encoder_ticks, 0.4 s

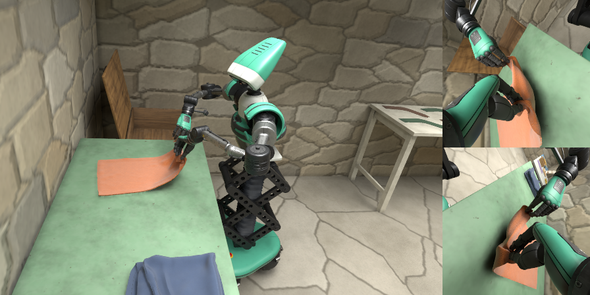R joints 63 60 -63 134 72 -57 -27, 395 -62 932, 36 0 -93, 0 100 0, 2, tips 16 36 125, 22 53 127, 5 52 127, -13 47 122, -28 49 109. L joints 89 75 -89 136 82 -44 -33, 396 118 934, 38 1 -93, -4 100 0, 3, tips 15 -39 124, 22 -55 127, 3 -59 124, -13 -50 121, -27 -51 110. Torso joints 240. Base. Camera 541 1517 1750, -20 -86 -47, -98 17 11
2769,2728,1333,3572,2869,1396,1740,2,16,36,125,22,53,127,5,52,127,-13,47,122,-28,49,109,3061,2897,1033,3600,2983,1546,1678,3,15,-39,124,22,-55,127,3,-59,124,-13,-50,121,-27,-51,110,240,0,0,2048

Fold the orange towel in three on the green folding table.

2721,2752,1277,3588,2855,1437,1726,0,20,76,103,19,27,114,5,39,119,-13,47,122,-28,49,109,2999,2909,992,3615,2960,1576,1660,0,20,-77,103,18,-27,114,4,-51,120,-13,-50,121,-27,-51,110,240,0,0,2048
